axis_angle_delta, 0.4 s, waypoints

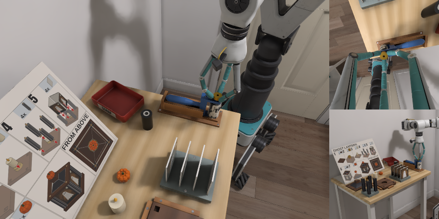R 478 0 109, 0 0 -100, -36 -93 0, 20, tips 0 -17 199, 14 8 200, -15 9 200. Base. Camera 934 174 598, -49 -41 -77, -64 77 0

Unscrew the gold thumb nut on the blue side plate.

position: 0.0 0.0 0.1; rotation: 0.00 0.04 -1.00 6.7; gripper: 2.7; thumb: 0.0 -0.4 0.0; index: 0.3 0.2 0.0; middle: -0.3 0.2 0.0
base: 0.0 0.0 0.0
